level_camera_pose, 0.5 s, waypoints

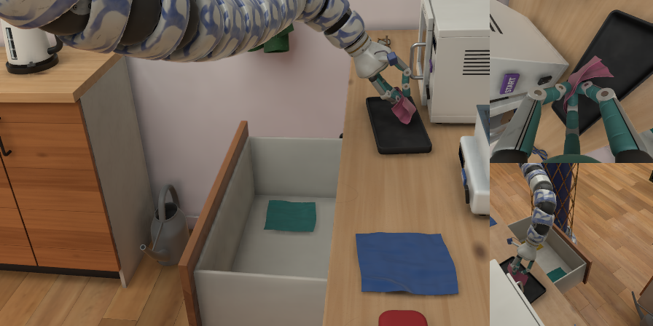R 316 575 1246, 62 78 -5, -78 62 5, 4, tips 0 -9 147, 8 8 147, -8 7 147. Camera 1557, -4 50 86, 100 8 0
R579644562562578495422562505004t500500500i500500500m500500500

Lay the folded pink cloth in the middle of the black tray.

R578652562568574495427568505000t500506498i500497499m500498500
